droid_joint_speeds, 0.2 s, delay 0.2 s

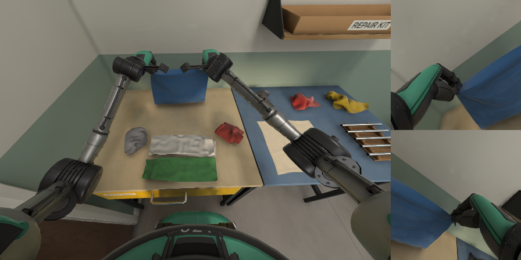R joints 58 18 -49 86 -2 -59 51, 701 -46 1005, 55 3 -83, 83 3 55, 0, tips 14 46 125, 22 53 126, 3 51 125, -13 47 122, -27 49 109. L joints 42 19 -20 93 2 -55 27, 701 191 999, 55 1 -84, -84 -3 -55, 0, tips 14 -48 121, 24 -52 125, 4 -56 126, -13 -49 122, -28 -51 109. Torso joints 257. Base. Head 0 46. Camera 127 0 1303, 61 0 -79, 0 -100 0

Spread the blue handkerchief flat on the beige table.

[0.41, -0.27, 0.07, -0.69, 0.19, 0.21, -0.23, 1.00, 0.000, 0.000, 0.000, 0.000, 0.000, 0.000, 0.000, 0.000, 0.000, 0.000, 0.000, 0.000, 0.000, 0.000, 0.000, 0.51, -0.17, -0.03, -0.67, 0.06, 0.19, -0.13, 1.00, 0.000, 0.000, 0.000, 0.000, 0.000, 0.000, 0.000, 0.000, 0.000, 0.000, 0.000, 0.000, 0.000, 0.000, 0.000, 0.000, 0.000, 0.000, 0.00, 0.00, 0.00]
